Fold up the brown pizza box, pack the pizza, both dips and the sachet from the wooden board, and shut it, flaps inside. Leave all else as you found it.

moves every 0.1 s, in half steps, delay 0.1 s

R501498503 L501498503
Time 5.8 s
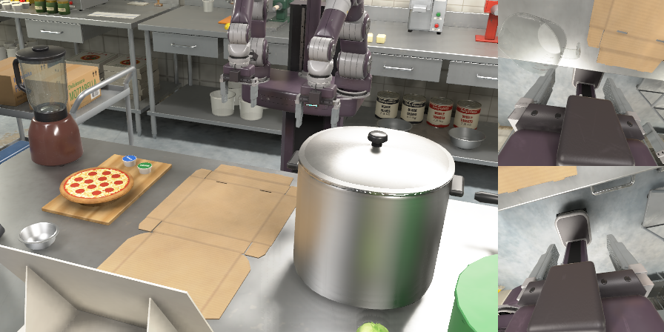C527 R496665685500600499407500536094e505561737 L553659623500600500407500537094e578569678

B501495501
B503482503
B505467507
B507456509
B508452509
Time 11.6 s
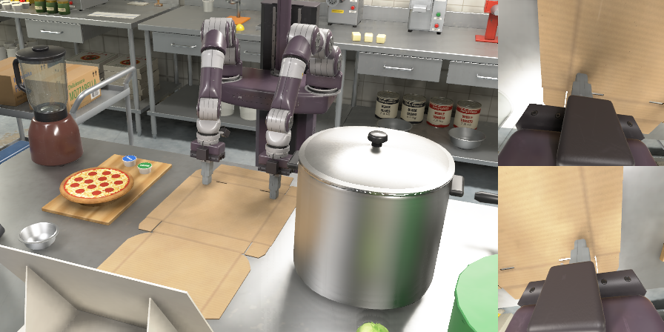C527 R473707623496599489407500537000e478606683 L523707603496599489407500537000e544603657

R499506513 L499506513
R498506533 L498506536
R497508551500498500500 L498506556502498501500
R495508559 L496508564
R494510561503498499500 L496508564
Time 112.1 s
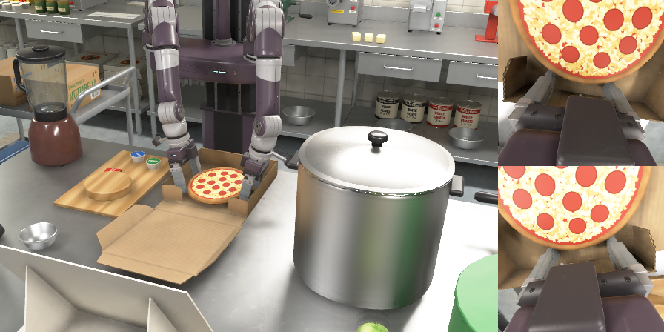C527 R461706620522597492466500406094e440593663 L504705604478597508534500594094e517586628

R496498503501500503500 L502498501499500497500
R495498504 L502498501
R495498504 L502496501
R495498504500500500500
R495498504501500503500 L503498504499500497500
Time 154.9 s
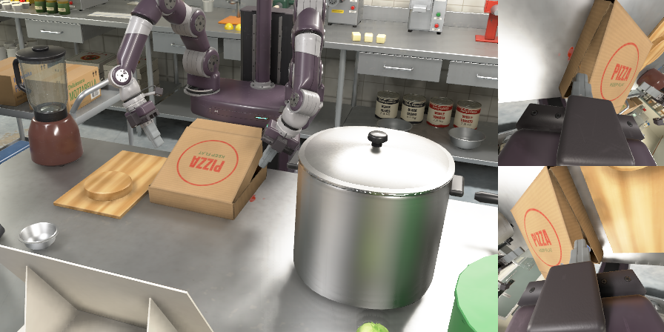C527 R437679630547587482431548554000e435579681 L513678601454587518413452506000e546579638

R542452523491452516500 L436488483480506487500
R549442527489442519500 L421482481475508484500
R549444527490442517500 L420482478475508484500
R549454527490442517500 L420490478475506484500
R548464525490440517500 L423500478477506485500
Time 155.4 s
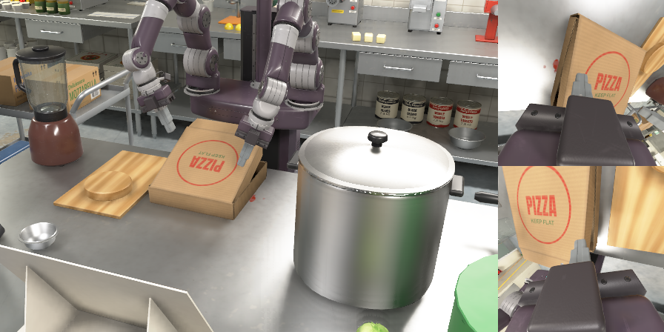C527 R449666636538592494408538511000e448569689 L494676595468595503407468520000e533577643

R548478525490440517500 L427508480477506487500
R548490525490440517500 L427514480477506487500
R549494527490442517500 L427518482476508486500
R548494525490442517500 L427518482476508486500
R546494524490442517500 L426518484477506487500
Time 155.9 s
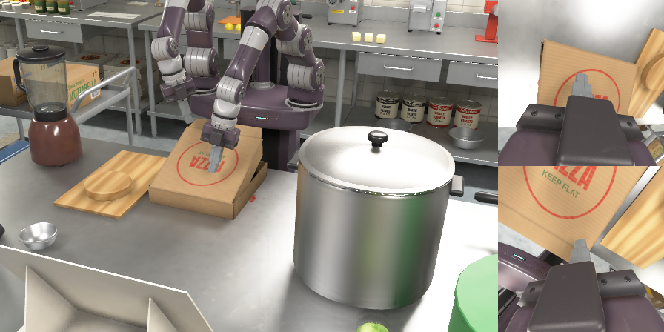C527 R461663642522598501412520457000e457565696 L475680590480597485406486530000e518582644

R546496521490442517500 L429518483478506486500
R546496521490442517500 L438520484481506489500
R546496521490442517500 L449522485484506491500
R548498520490444517500 L469528490
R547500519490446517500 L489534491
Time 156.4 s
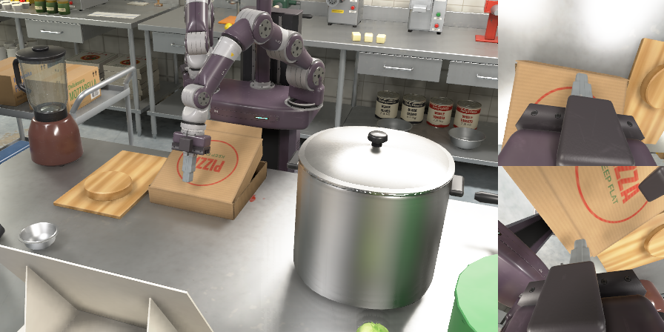C527 R472662647506600500441503420000e463564702 L461685586489596472407500535000e507590643

R536504518491458511500 L499540493497500501500
R523506513494474506500 L500538496
R512504507 L498522499
R503502502500498500500
L502514501
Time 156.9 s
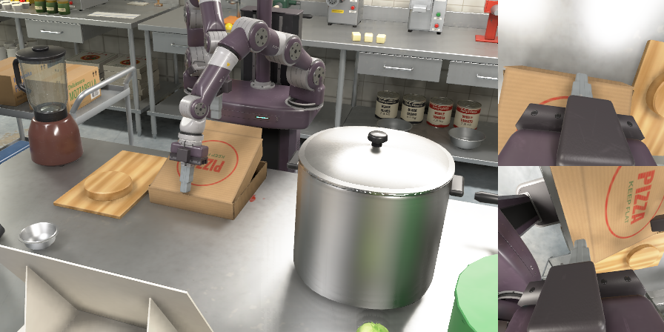C527 R479664650498600494464494407000e466563705 L460692584489595471407500536000e504596641

hold
R500498500500500500500
hold
R502516505
R505548516
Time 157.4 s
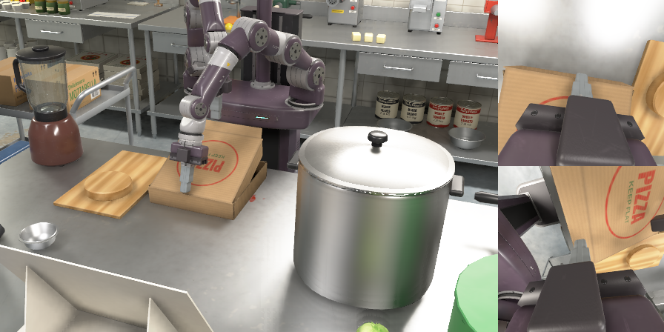C527 R479664650498600495464494407000e466563705 L460692584489595471407500536000e504596641

R507572525
R509580525
R510580524 L500512500
R509582521
R506576517
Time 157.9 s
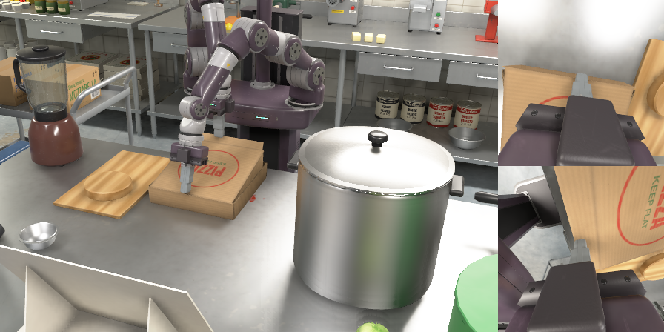C527 R481683656498600495464494407000e470568697 L460692585489595471407500536000e504596641

R505566516
R503554515496500503500
R504544518488500505500
R509542525488498505500
R511546534491498504500
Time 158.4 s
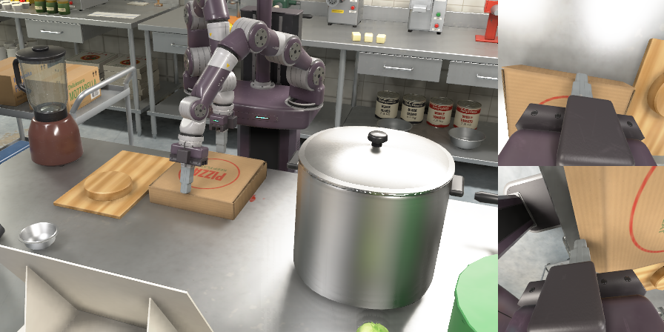C527 R483699660495599488465487407000e475578691 L460693585489595472407500536000e504596641

R504534514492500502500
R492512482492500502500
R486492467494500503500e496498491 Le497504501
R491472475495500502500e497478494 Le498506499
R496458482495500502500e496466507 Le499504502
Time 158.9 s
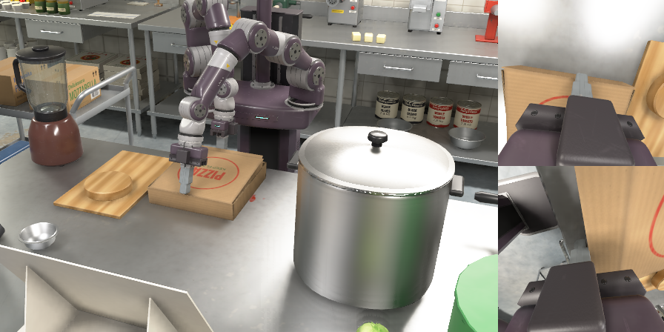C527 R481701659493598482466480408000e474581694 L459692583489595471407500536000e504597641

R497450485492500502500e493464517 Le500506500
R492456473489500503500e493474512
R485474453488500505500e492490498
R479490435483500506500e493510492 Le497504498
R474498428476502510500e492528502 Le497502498
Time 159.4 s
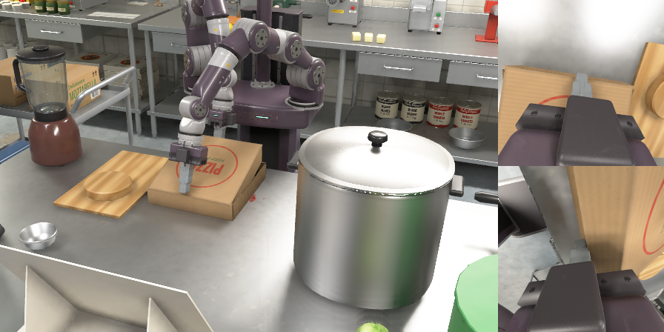C527 R479693652490596473467472410000e473576697 L459692583488594469407500536000e504597641

R489494462e496516507
R512488527504500497500
R529478571521500491500
R531466579528500491500
R522446558523500492500
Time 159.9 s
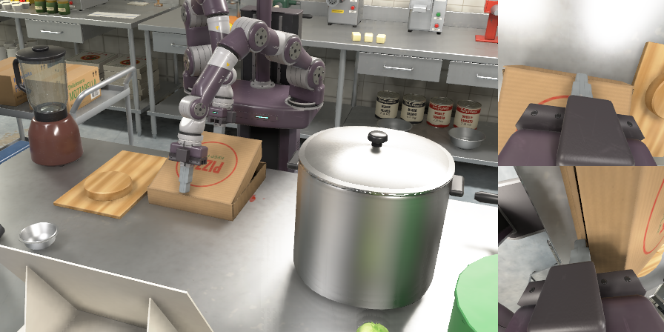C527 R480690655490596474466472410000e473574697 L459692584488595470407500536000e504596641

R510428526515500494500e483444534 Le497508496
R495432493e472470542
R484452459
R482484454500500500500
R491518472499500502500
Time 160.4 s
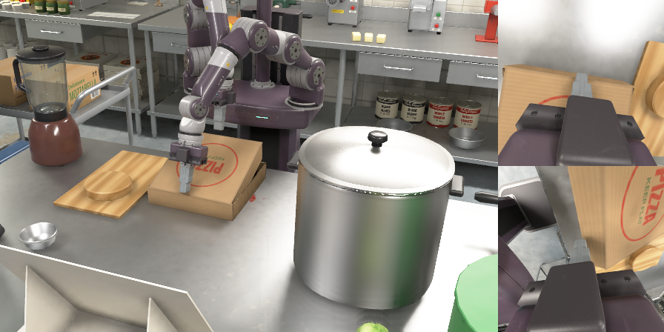C527 R480675653494598482465481408000e469563702 L460692584488595470407500536000e504596641

R495538488496500503500
R496542491495500502500
R494540485495500502500
R493540480494500503500
R494540483
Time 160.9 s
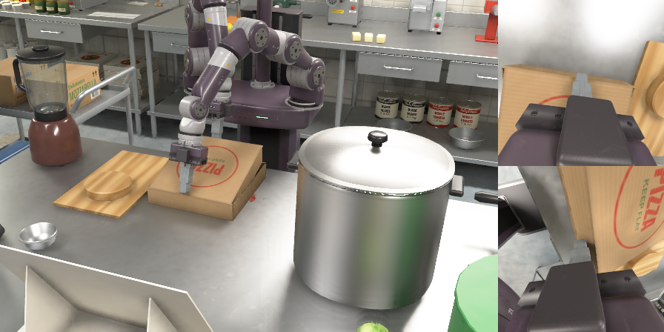C527 R479685650492597479466477409000e472567694 L460692584488595470407500536000e504596641

R497542494
R505532516502500501500 L504510505
R518510549506500497500
R522478556511500497500
R511446534511500497500e494452524 Le499506497
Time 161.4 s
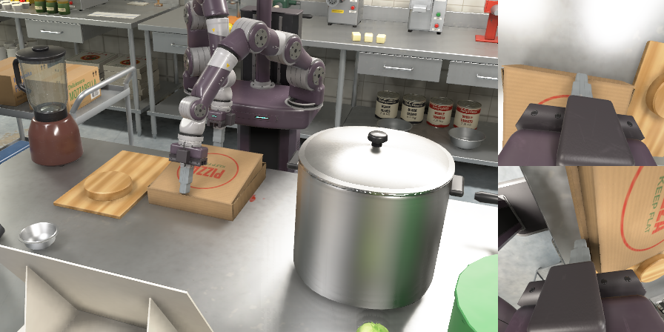C527 R480692655493598481465480408000e474573691 L459692584488595471407500536000e504596641

R500434504512500495500e479458529 Le498508499
R493436480512500495500e474474527
R488454461512500495500e481490501 Le500508500
R482478446509500496500
R483494452505500498500
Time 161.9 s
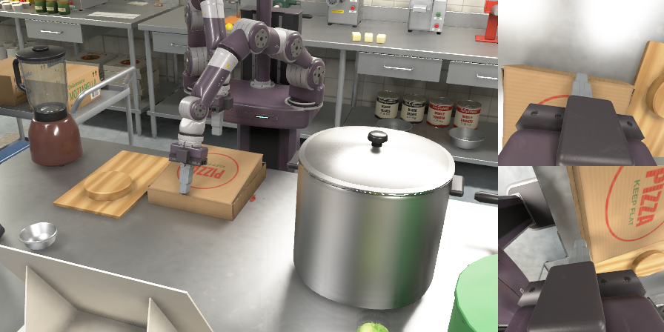C527 R478678649497600491465490407000e469565694 L459692584488595470407500536000e505597641

R491498475
hold
R501498503
R501500503500500500500
hold
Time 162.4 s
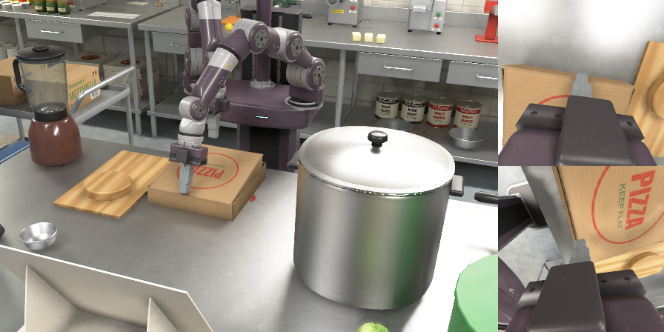C527 R477678646497600491465491407000e469566692 L459692584488595471407500536000e505597641

hold
R499522497
R498546495
R499558497
R500554500
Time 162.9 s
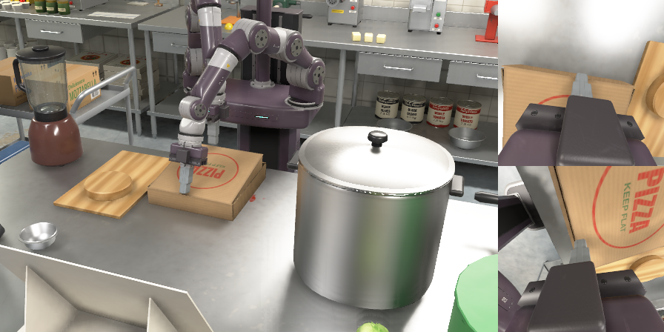C527 R477684645497600492465491407000e470568688 L459692584488595471407500536000e505597641

R502542501
R500530500
R499524502
R499520502
R499512502
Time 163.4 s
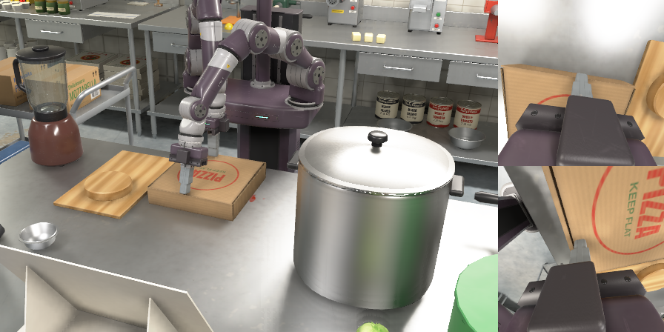C527 R477694645497600492465491407000e471575679 L460693584489595471407500536000e504597641

hold
hold
R500458500 L503466502
R499418502500500500540 L509428505501500498540
R493412508500500500540 L526416515500500500540
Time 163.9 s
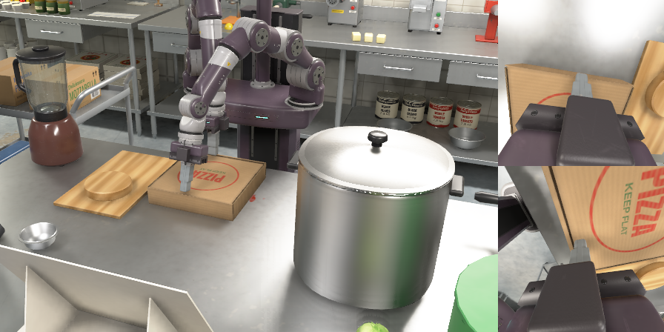C527 R476689644497600492465491407000e471573681 L460688584489595471407500536000e505596642

R485430510500500500540 L550430526500500500540
R478446511502500501540 L571446533500500500540
R474458510502500501540 L584458538501500498540
R473464512500500500525 L591464542501500498516
R472464514 L593462543
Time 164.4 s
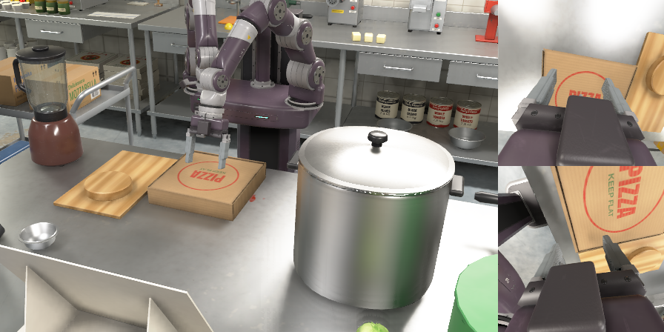C527 R470673647498600491465491407094e465563697 L478672593488595471407500536094e520576652

R472464514501500503500 L594462546
R474466513 L587464542501498498500
R483478509 L556478527
hold
L503498502
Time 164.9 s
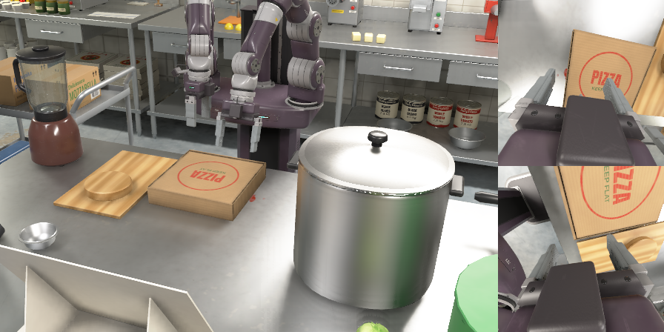C527 R465666649497600492465491407094e463561704 L495666601489595471406500535094e531568661

R498500499
hold
L501498503
hold
hold
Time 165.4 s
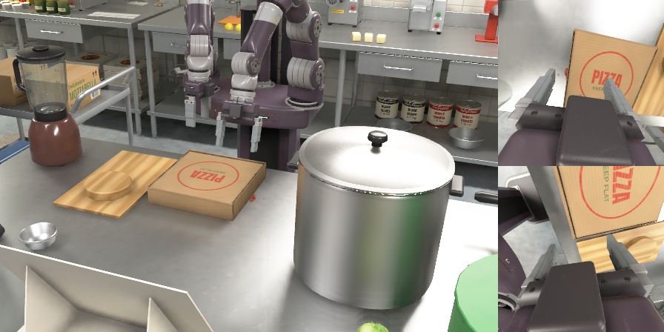C527 R465666649497600492465491407094e463561704 L495666600489595471406500535094e532568662

hold
hold
hold
hold
hold
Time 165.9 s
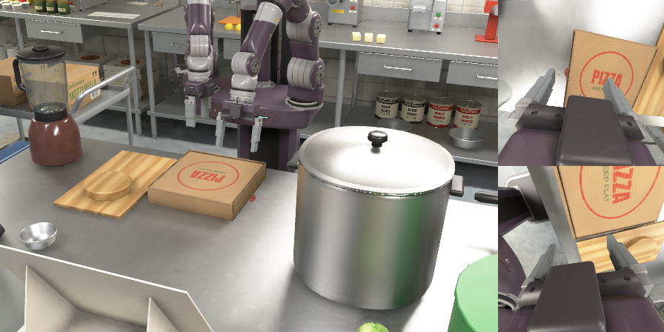C527 R465666649496600492465491407094e463561704 L495666600489595471406500535094e532568661

hold
hold
hold
hold
hold
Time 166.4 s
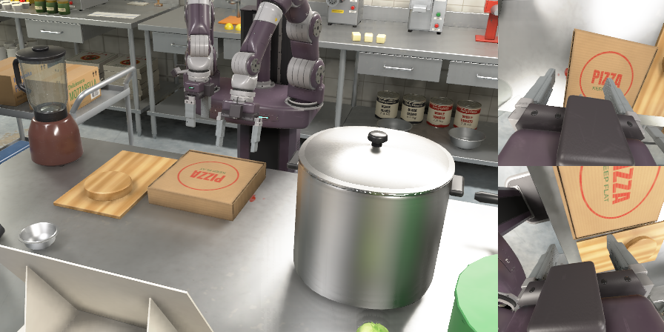C527 R465666649496600492465491407094e463561704 L495666600489595471406500535094e532568661

done
